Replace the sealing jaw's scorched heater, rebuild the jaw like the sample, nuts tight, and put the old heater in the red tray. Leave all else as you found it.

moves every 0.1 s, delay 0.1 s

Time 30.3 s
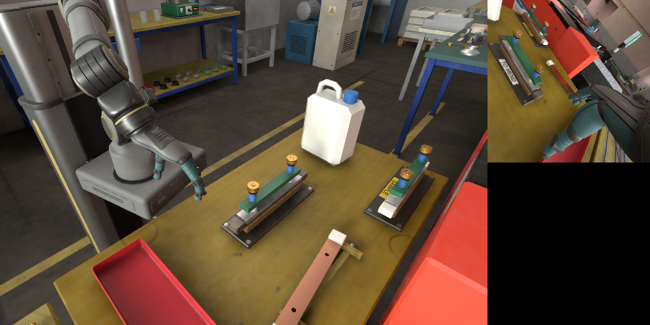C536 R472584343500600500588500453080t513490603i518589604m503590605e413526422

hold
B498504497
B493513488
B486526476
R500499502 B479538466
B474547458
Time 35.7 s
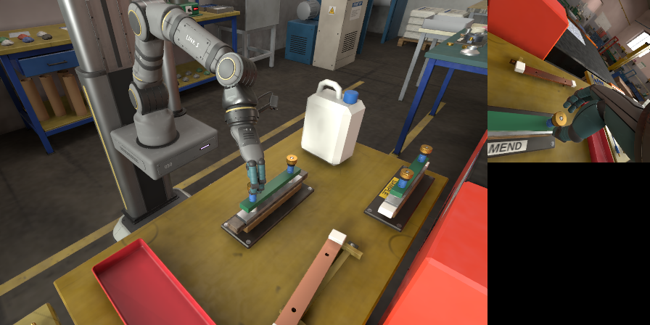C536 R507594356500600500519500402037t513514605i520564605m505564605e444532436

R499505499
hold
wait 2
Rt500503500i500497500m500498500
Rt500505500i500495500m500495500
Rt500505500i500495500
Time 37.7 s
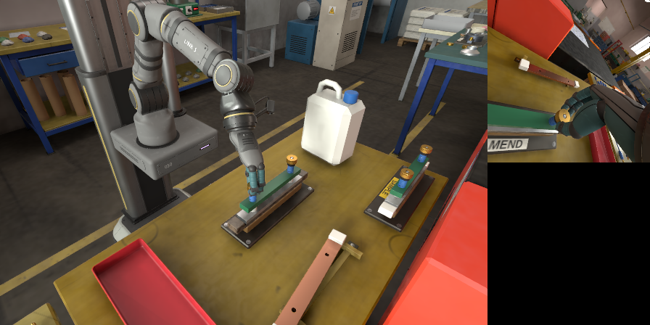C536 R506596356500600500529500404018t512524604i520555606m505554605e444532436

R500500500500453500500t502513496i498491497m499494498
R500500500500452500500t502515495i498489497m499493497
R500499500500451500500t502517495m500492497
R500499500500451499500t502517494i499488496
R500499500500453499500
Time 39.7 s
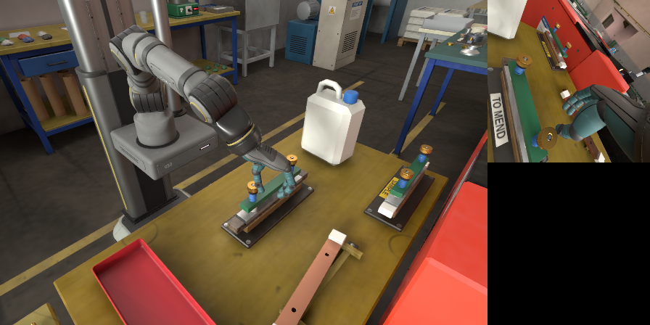C536 R516595352500600500597500477030t511518604i520561606m506561605e439545415

R500499512t503484499m500508500
R494500512t504484499m500503500
R488501509t504483499
R485501503t501484499
R485501499t498487499
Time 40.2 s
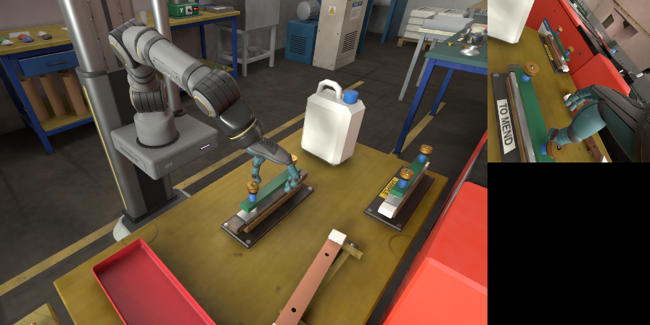C536 R516595357500600500597500477052t518505604i520570605m506570605e438542417

R488500495t497494500
R491499492t496502501
R495499490t497509501
R499500489t498510501
R504500490
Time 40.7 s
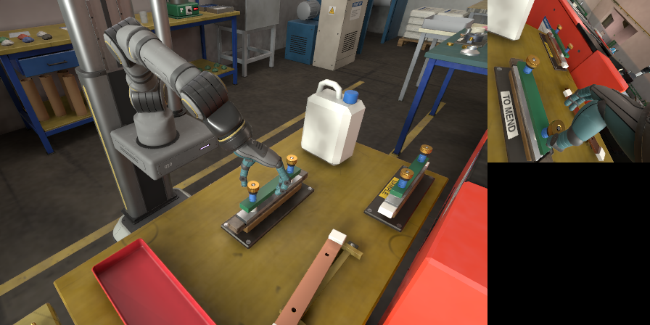C536 R512595354500600500597500476057t514501604i520571605m506570605e435541418

R508500491t498508500
R511500494t499510500
R513500498t500511500
R514500504t503511501
R513499509t506509501
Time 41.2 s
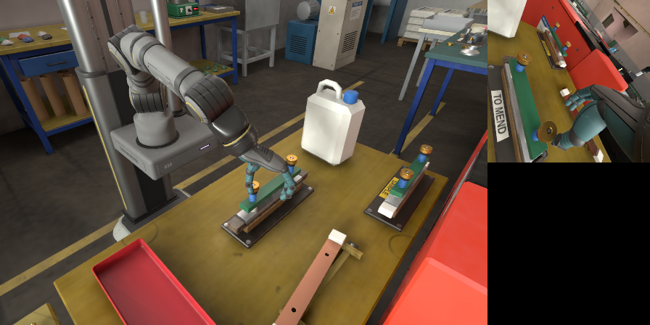C536 R515595351500600500597500477051t507507604i520571605m506570605e438545415

R508499513
R501500514t509503501
R495500513t508498500
R490500509t506495500
R488500504t503492500
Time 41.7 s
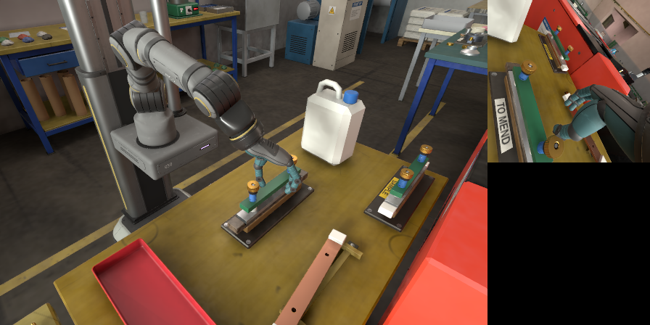C536 R517595356500600500597500477040t515518604i520571605m506570605e439543417

R487500500t501490500e489496501
R488500495t498490500
R490500491t495490500
R494500488t493492500
R498500487t491496500
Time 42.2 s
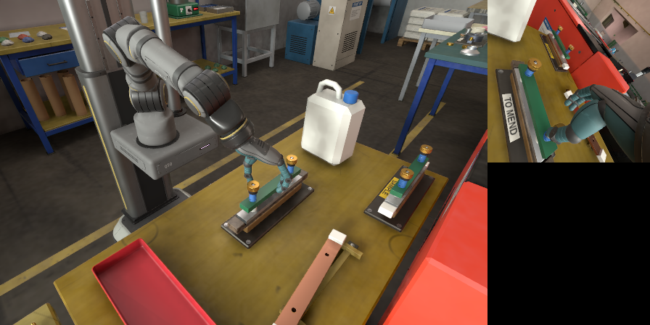C536 R512595356500600500597500476052t520505604i520571605m506570605e435541418

R503500488t490500500
R507500490t491504500
R511500494t494506500
R513500498t498508500
R513500503t501508501
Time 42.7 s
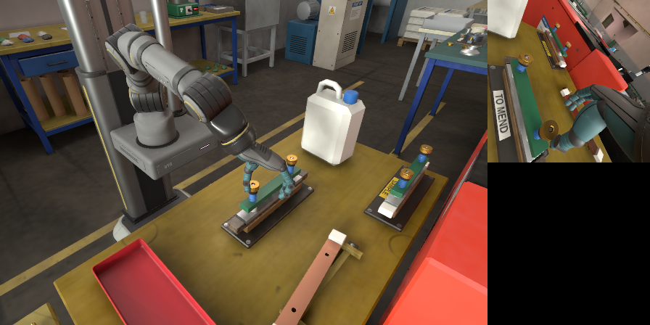C536 R514595352500600500597500477056t507502604i520571605m506570605e437544415

R512499507t504509501
R507500512t507508501
R501500514t509505501
R495500513t511501501
R490500510t510495501
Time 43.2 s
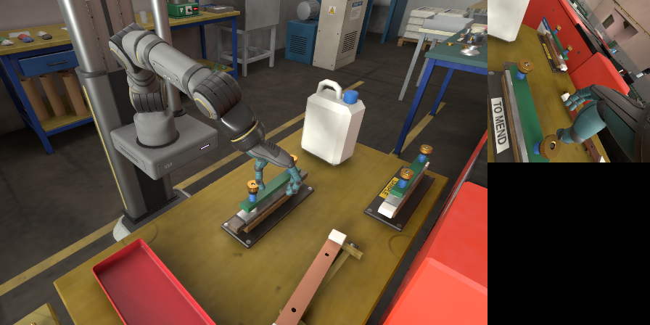C536 R517595355500600500597500477040t508517604i520571605m506570605e439544415

R487501505t508491501
R486501500t504489500
R487501495t499488500
R489500491t496489500
R493500488t494491500
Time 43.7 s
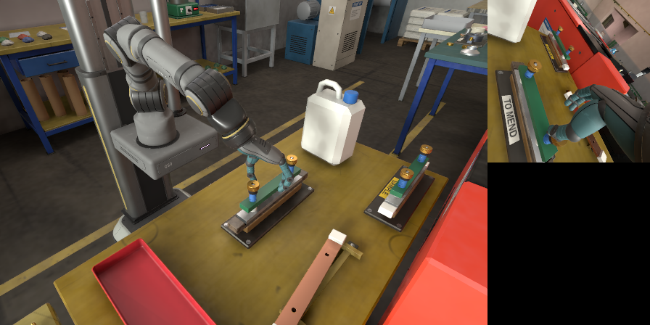C536 R513595357500600500597500477048t521509604i520571605m506570605e435541418

R498500487t493495500
R503500488t492500500
R507500491t492503500
R511500494t493507500
R513500498t496509500
